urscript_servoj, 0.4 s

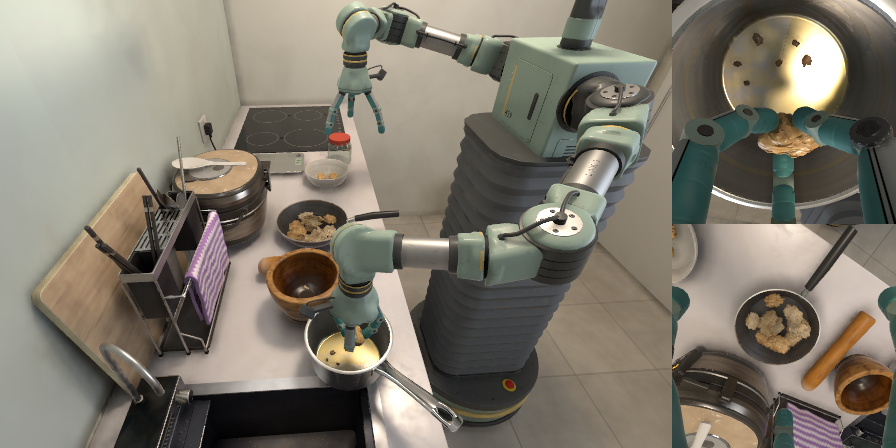R joints 104 24 -89 91 -117 118 118, 514 -90 328, 0 0 -100, 0 100 0, 142, tips 0 -82 147, 71 41 147, -71 41 147. L joints 71 50 -80 69 -130 97 -56, 563 417 82, 1 0 -100, 71 -71 0, 22, tips 0 16 146, 12 -7 145, -23 -14 146. Torso joints 482. Camera 622 831 689, -5 -79 -61, -100 7 0
servoj([1.8148, 0.4147, -1.5619, 1.5863, -2.0411, 2.0587, 2.0609]) # right
rq_move(0) # right
set_thumb([0.000, -0.082, 0.147]) # right
set_index([0.071, 0.041, 0.147]) # right
set_middle([-0.071, 0.041, 0.147]) # right
servoj([1.2382, 0.8675, -1.3916, 1.2032, -2.2627, 1.6945, -0.9722]) # left
rq_move(215) # left
set_thumb([0.000, 0.016, 0.146]) # left
set_index([0.012, -0.007, 0.145]) # left
set_middle([-0.023, -0.014, 0.146]) # left
set_torso([0.482])

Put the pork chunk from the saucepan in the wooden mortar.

servoj([1.8147, 0.4139, -1.5622, 1.5846, -2.0412, 2.0586, 2.0601]) # right
servoj([1.3546, 0.8915, -1.3983, 1.2441, -2.2855, 1.8446, -1.0264]) # left
rq_move(241) # left
set_thumb([0.000, 0.012, 0.144]) # left
set_index([0.008, -0.004, 0.143]) # left
set_middle([-0.018, -0.011, 0.144]) # left
